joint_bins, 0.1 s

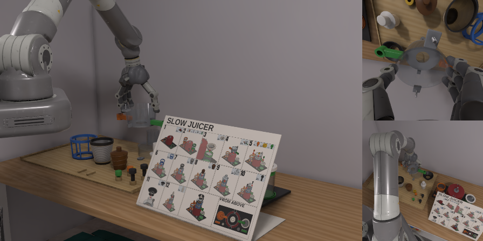R joints -59 45 -10 87 -4 42 -96, 484 530 227, 16 14 -98, -67 74 -1, 121, tips 0 -74 176, 30 65 179, 0 71 178, -30 65 179. Torso joints 978. Base. Camera 63 -1300 595, 30 93 -22, 95 -31 -2

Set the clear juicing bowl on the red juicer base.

136 122 129 137 131 125 119 179 128 128 128 128 128 128 128 128 128 128 128 128 128 128 128 128
